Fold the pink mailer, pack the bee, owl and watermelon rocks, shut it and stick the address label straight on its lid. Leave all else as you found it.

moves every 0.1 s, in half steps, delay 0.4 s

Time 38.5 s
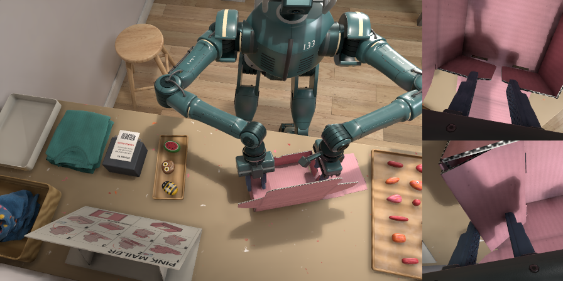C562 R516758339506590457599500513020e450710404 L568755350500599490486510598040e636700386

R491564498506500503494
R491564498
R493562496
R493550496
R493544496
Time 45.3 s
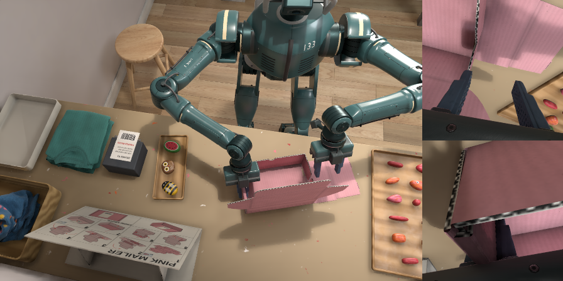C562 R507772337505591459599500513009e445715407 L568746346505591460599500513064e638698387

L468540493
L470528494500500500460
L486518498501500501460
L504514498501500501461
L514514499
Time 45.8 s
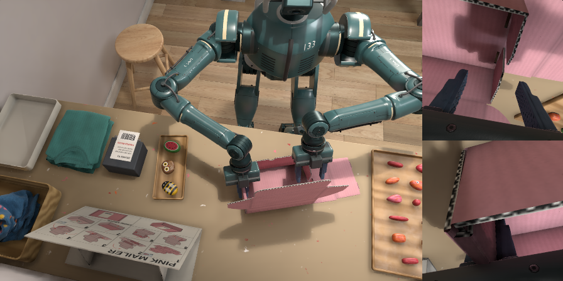C562 R507772337505591459599500513009e445715407 L557755344505590458599500511062e628700383

L517516499
L518520498
L520524496
L519530493
L519540493503498500497
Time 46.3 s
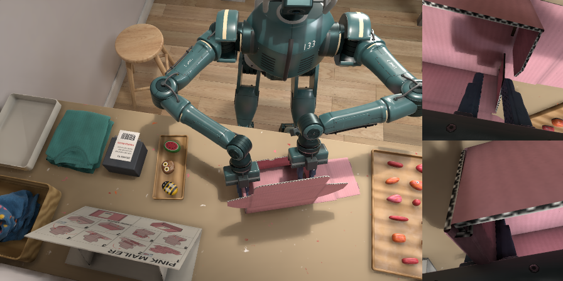C562 R507772337505591459599500513009e445715407 L557758345504590458599500511017e628701382

L517556493
L514570494507500498495
L514584494
R501508493503500500500 L500508492503500500500
L500508492503500500500
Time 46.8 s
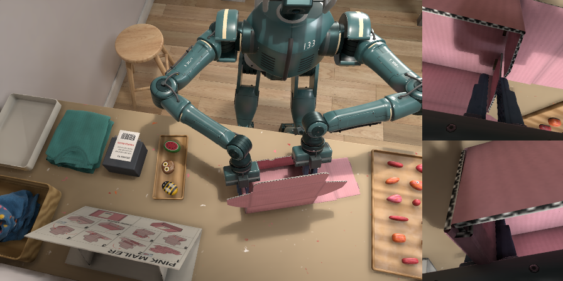C562 R507772337505591459599500513009e446715406 L560758346504589455599502511011e631702383

hold
R500508500497500500500
hold
L501508501503500500494
L507484507
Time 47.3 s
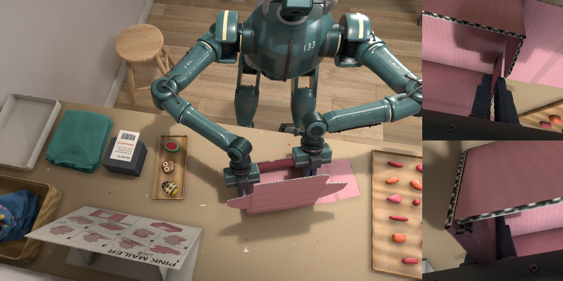C562 R507772336506592461599500513009e446715406 L559758344504588452599501511006e631702383

L513450515504500501500
L534442520510494504500
L562470527520486505500
R500510500 L583496527524482506500
R500516500 L588510522524482506500
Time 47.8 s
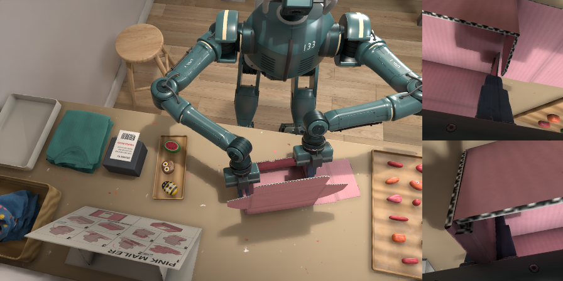C562 R507772336506592461599500513009e446715406 L561753346504589454599502511000e633699385

R500520500 L590524514526482507500
R500526500 L589538505526482507500
R500532500 L588546498527482506500e551528533
R499536501 L583548494527480506500e541524529
R499538501 L576550493524482506500
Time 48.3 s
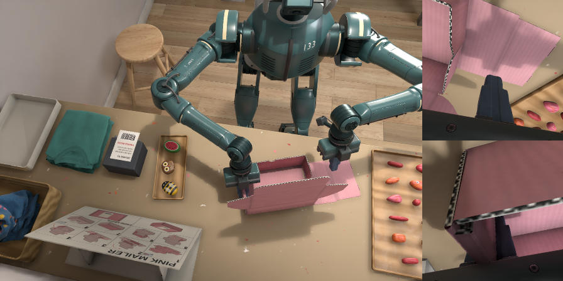C562 R507772336506592461599500513009e446715406 L582751352504597474596503526000e650702393

L566552495522486506500
L545556495516490503500
L522560496
L507552498
L500534497
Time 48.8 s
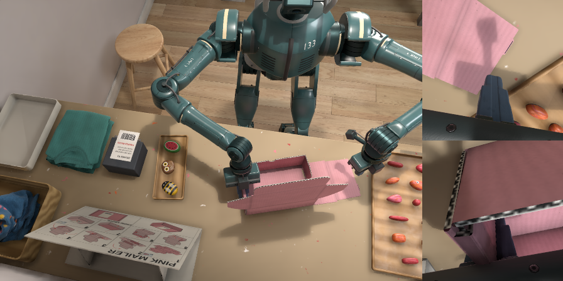C562 R507772336505592460599500513009e446715406 L604764351500600498591501542000e662710400

L500518497
hold
hold
L480512493
L464510489
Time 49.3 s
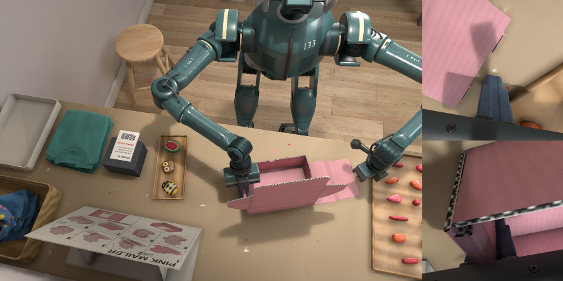C562 R507772336506592461599500513009e446715406 L608774351499600501590500544000e663714401

L464510489
hold
hold
L484500494
L481490494
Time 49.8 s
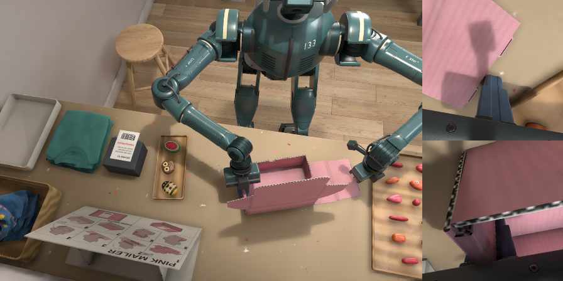C562 R507772336505592461599500513009e446715406 L604774350501600501589499545000e660714398

L478476494
L473466494
L467464495e487480491
L463464493e484480488
L471464493e485484489
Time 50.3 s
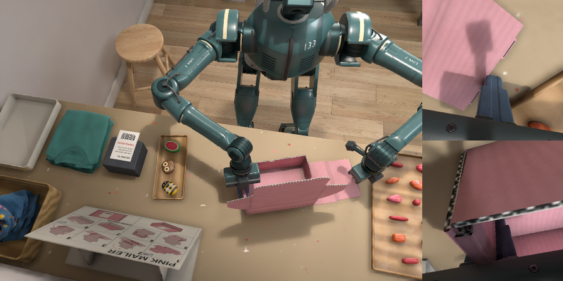C562 R507772336505592461599500513009e446715406 L604772349502600502589498545000e659713398

L468468493e480482487
L461474492
L459478492
L461492492
L468506493
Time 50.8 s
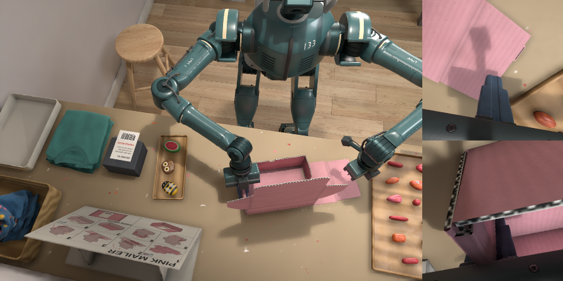C562 R507772337505592461599500513009e446715406 L596762349500600501590500544000e655708395

L481510494
hold
L499502499
hold
R500536500497498500504 L506502497500500503500
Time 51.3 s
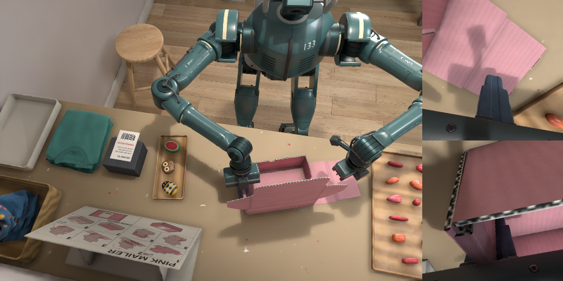C562 R507772337505592461599500513009e446715406 L587759348500600501590500544000e648707390

L538504499499500513500
L572508503497500524500
R500536500497498497500 L585510504496500529500
R500536500497498494500 L581514503496502529500
R500536500497500492500 L552534502497502524500
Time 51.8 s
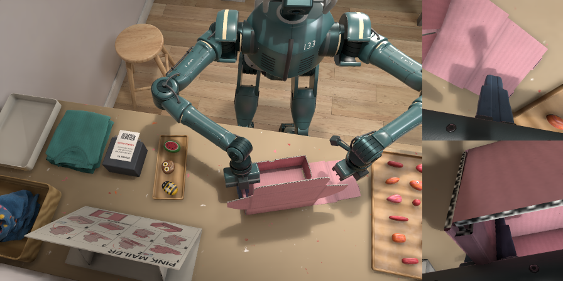C562 R507772337505592461599500513009e446715406 L590760348495600501590504544000e653708393

R499536499497500492500 L524556500498500520500
R499536499497500492500 L504554498499500513500
R499536499497500492500 L499540499
L497522497
hold
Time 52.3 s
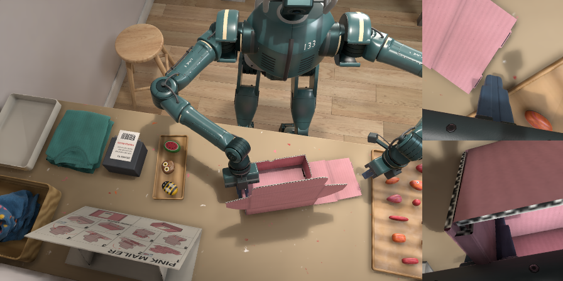C562 R507772337509592462599496513009e445716407 L607767349471596497586527543000e670717409

hold
hold
L480502495
R500536500496500499508 L464500492e483492477
R500536500496500502500 L470494494e485488481
R500536500496500504500 L483484495
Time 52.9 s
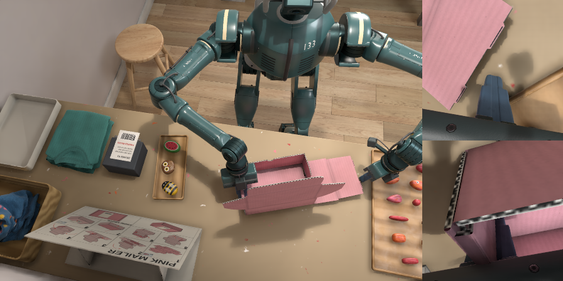C562 R506772337512592462599492513009e444717408 L607772349469595497585529543000e670718410

R500536500495500506500 L480474495500500494500
R500536500496500504500 L473466494502500489500
R501536499496498504500 L467468495502500483500
R500536500497498503500 L466470493503500479500
L464474495503500476500
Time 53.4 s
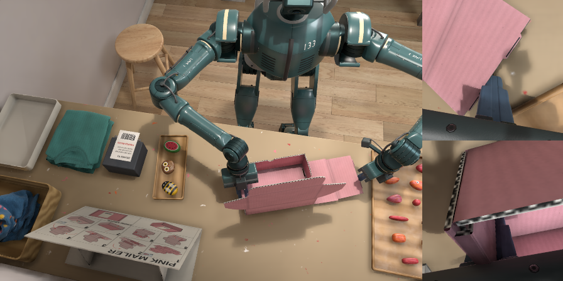C562 R507772337509592462599496513009e445716407 L602769348470595497586529543000e667716406

R500536500497500500500 L464478495504500474500
L464482495505500477500
L466486493503500481500
L470498494502500489500
L477508495
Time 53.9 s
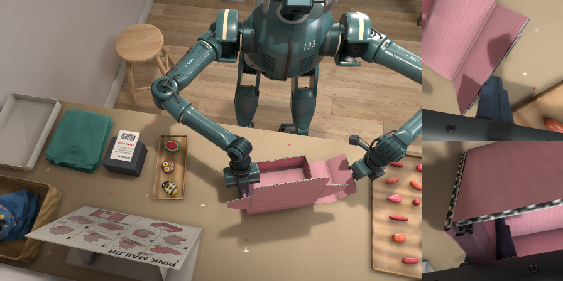C562 R507772337505592461599500513009e446715406 L594760347488599499589511543000e656709395

L487510496
hold
hold
hold
hold
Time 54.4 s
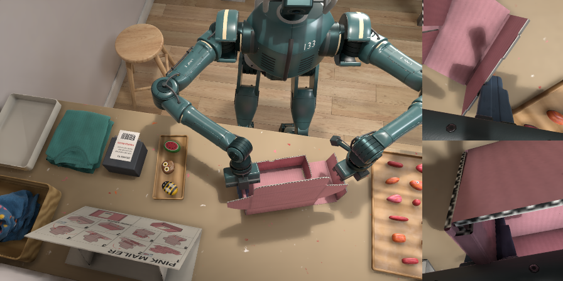C562 R507772337505592461599500513009e446715406 L587758347500600500590500544000e648707390

L484478497488510495513
L469456496477520493527
L460452494474524493500
L457460488473524491532
L451470485473522491500e471468493
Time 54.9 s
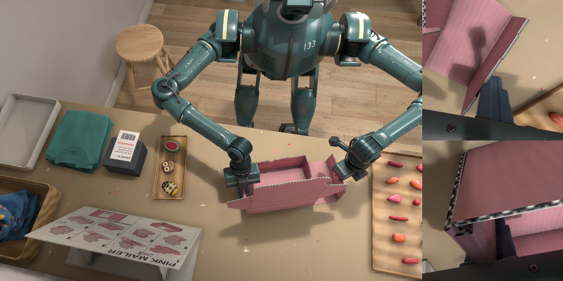C562 R507772337505592461599500513009e446715406 L586758347500600499590500543000e647705390

L448480486474522493528
L447490487474522493500
L446502489477520493523
L446514489486514495500
L451528491
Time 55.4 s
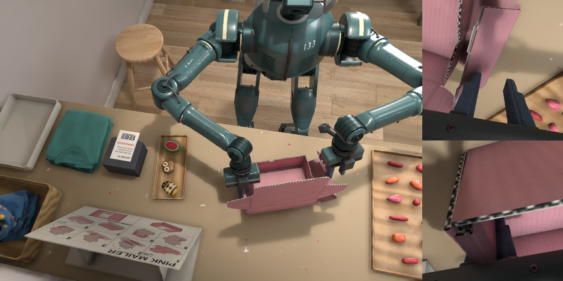C562 R507772337505592461599500513009e446715406 L575747345505596472598502522041e641698388

L460542494
L467548495500500500494
L467542495
L470532494503500500460
L487522496503500500460
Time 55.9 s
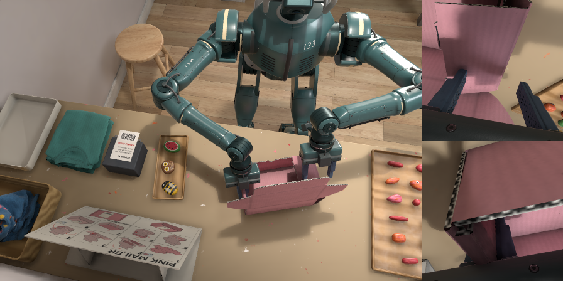C562 R507772337505592461599500513009e446715406 L561749343504591458600500510068e630698384

L499518499501502501460
R501536499 L500520500502504504467
L500524500502504504500
L497528500
L494532500
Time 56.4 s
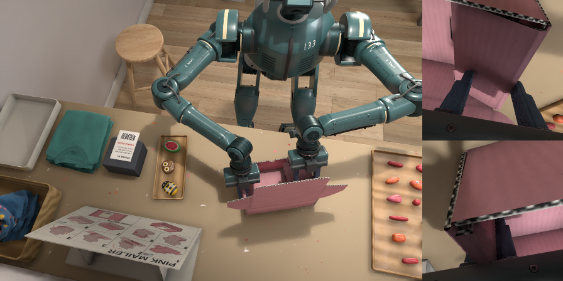C562 R507772337505592461599500513009e446715406 L557756343506590458599498512043e626701382

L497536500
L500542500504504504493
L500550500
L503564500506502500492
L504574501
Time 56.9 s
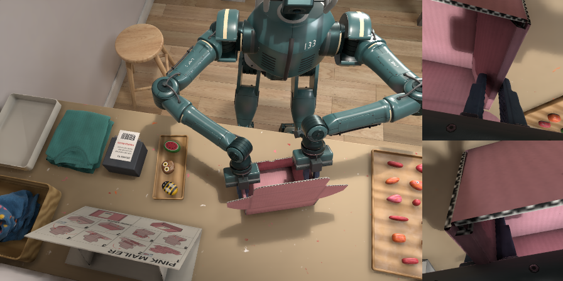C562 R507772337505592461599500513009e446715406 L560758343506590457599499511017e630702383

L506584503
L507594501
L509590502
R500508494503500500500 L498506493501500501500
hold
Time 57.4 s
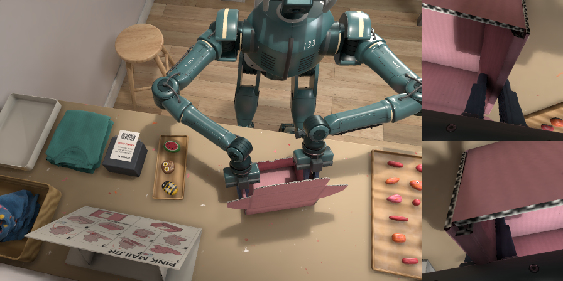C562 R507772337505592461599500513009e447715406 L560760343503589454599502511019e631704383

hold
L500508500
hold
R504508498 L500506500504502496510
R504512498 L496502502508502491509
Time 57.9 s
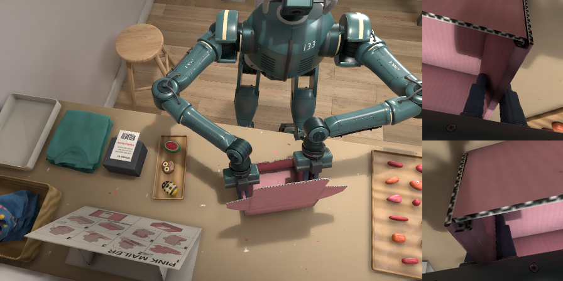C562 R506772336505593463599500513009e447715406 L560761342502589454599504511018e632704383

R504518498 L493504502511502491513
R501522499 L494514500
R501524499497500500500 L496530499
L496540499
L501536499501500499490
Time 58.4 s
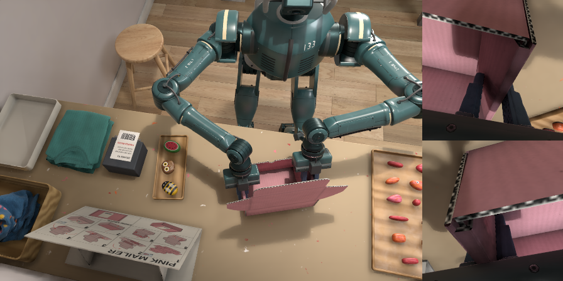C562 R506772336505593463599500513009e447715405 L559762342504590457599500510029e629703382

L507522498501500499490
L511510499500500500479
L514506499
L514506499
L511508499501500496490
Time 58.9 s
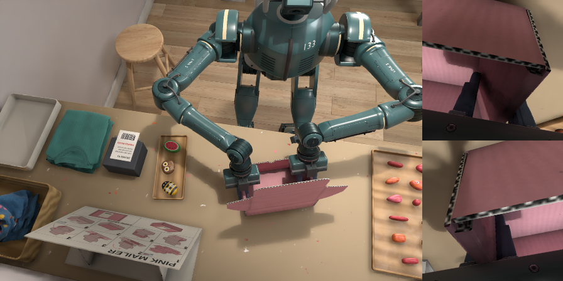C562 R506772336505593463599500513009e447715405 L558768343506591458599498510030e628707381

L506510500501502496494
hold
L504510498501500496495
hold
hold
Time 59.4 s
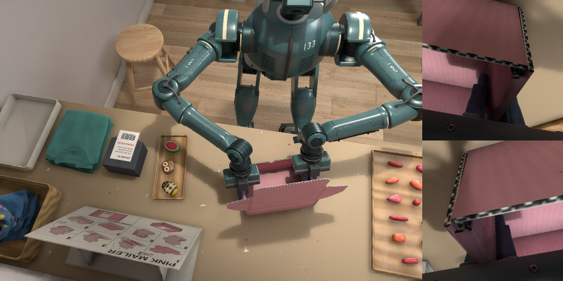C562 R506772336505593463599500513009e447715405 L560768343504591458599500511015e631707382

L501508499501502499497
hold
hold
hold
hold
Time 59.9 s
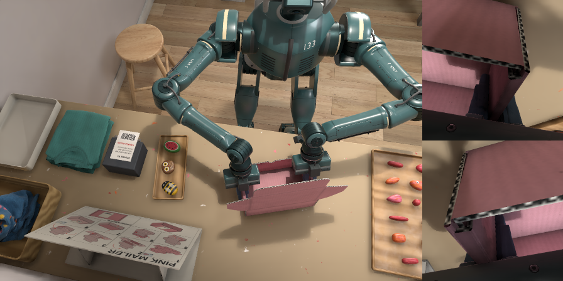C562 R506772336505593463599500513009e447715405 L560768343505591458599500511011e631707382

L500522497
L501534499
L501544499
L501550499
L501542499504502498500
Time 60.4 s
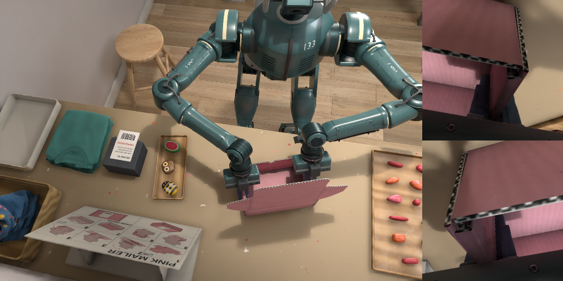C562 R506772336505593463599500513009e447715405 L561768343505590458599499511010e630707382

hold
hold
hold
R501508499 L500514497
R503492500499502499500 L503498494
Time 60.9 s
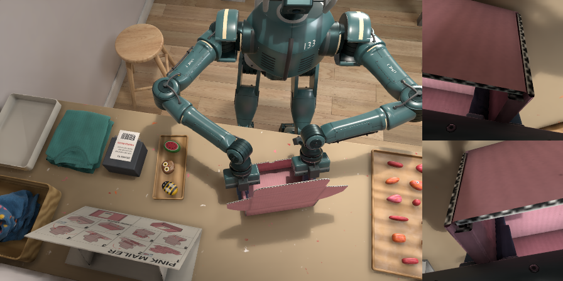C562 R506772336505593463599500513009e447715405 L561771343505591458599499511010e630708381

R509490505499512499500 L509494478499514499500
R516490509497524500500 L515494465497526500500
R520496513497528500500 L518498459499530499500
R516498512499526499500 L514500464500528497500
R510498507 L507500477500518497500
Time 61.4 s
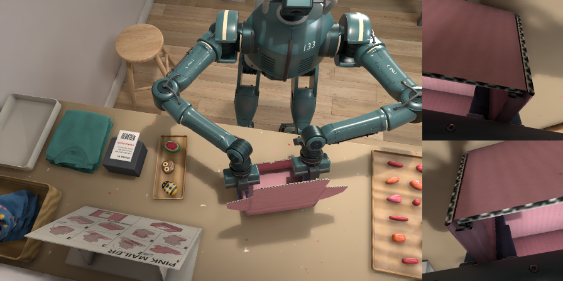C562 R507771336504593463600499509009e447715405 L561770341504591459600499507009e631708382

R506498503500504500500
hold
hold
R503504500500500500490 L499504501500500500495
R503508500500500500525 L499508501500500500524
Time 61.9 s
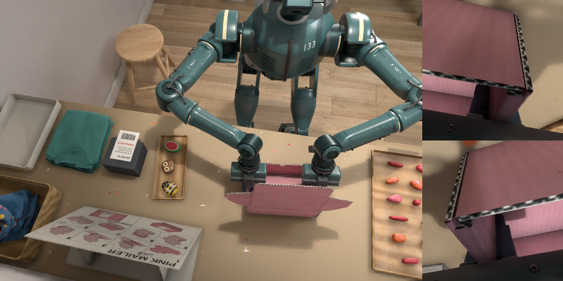C562 R510771339497592462600500491009e451714403 L565770333496591458599499488009e636709384

hold
hold
hold
L500504500
hold
hold
